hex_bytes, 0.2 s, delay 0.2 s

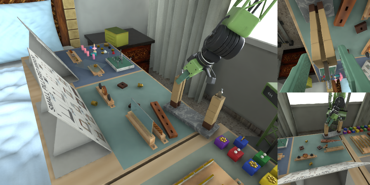R 206 413 669, -35 86 38, -75 0 -67, 49. Base. Camera 585, 3 59 81, 100 -4 0

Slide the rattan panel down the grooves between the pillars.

8DC8E577D80F8CF839883800800800
